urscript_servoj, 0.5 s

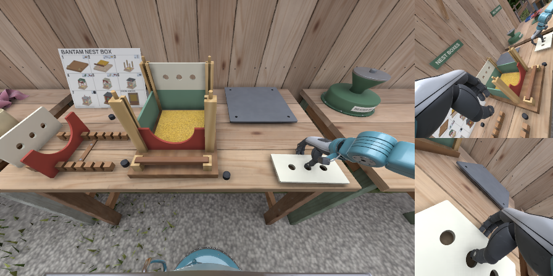R joints 79 82 -93 117 46 -44 54, 468 -381 28, 1 1 -100, 100 1 1, 40, tips 15 16 124, 23 71 125, 6 71 125. L joints 147 99 -90 114 116 -86 -8, 355 400 373, 21 -13 -97, -80 55 -25, 22, tips 15 -29 124, 24 -66 125, 6 -65 125. Torso joints 292. Base. Head 0 48. Camera 153 0 495, 67 0 -74, 0 -100 0
servoj([1.3803, 1.4248, -1.6316, 2.0371, 0.8087, -0.7736, 0.9401]) # right
rq_move(148) # right
set_thumb([0.015, 0.016, 0.124]) # right
set_index([0.023, 0.071, 0.125]) # right
set_middle([0.006, 0.071, 0.125]) # right
servoj([2.5612, 1.7199, -1.5687, 1.9898, 2.0232, -1.4983, -0.1460]) # left
rq_move(196) # left
set_thumb([0.015, -0.029, 0.124]) # left
set_index([0.024, -0.066, 0.125]) # left
set_middle([0.006, -0.065, 0.125]) # left
set_torso([0.292])
set_base([0.000, 0.000, 0.0000])
set_head([0.0006, 0.8382])

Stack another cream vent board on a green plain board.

servoj([1.4088, 1.4429, -1.6042, 2.0598, 0.8653, -0.8137, 0.8994]) # right
rq_move(187) # right
set_thumb([0.016, 0.039, 0.120]) # right
set_index([0.022, 0.059, 0.123]) # right
set_middle([0.006, 0.060, 0.122]) # right
servoj([2.5608, 1.7208, -1.5693, 1.9902, 2.0230, -1.4977, -0.1468]) # left
rq_move(197) # left
set_thumb([0.015, -0.028, 0.124]) # left
set_middle([0.006, -0.066, 0.125]) # left
